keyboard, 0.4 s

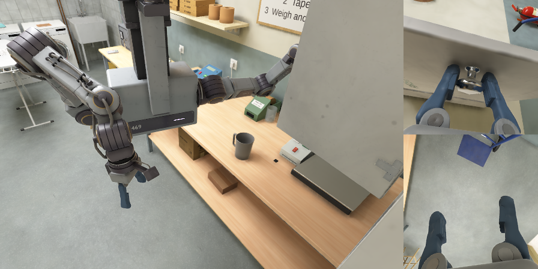R -166 488 389, 9 99 -5, -24 -2 -97, 72. L 325 286 645, -44 0 -90, 1 100 0, 29. Base. Camera 1820, 1 61 79, 100 -2 0

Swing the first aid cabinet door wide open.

L> d14 w7 e1 x29
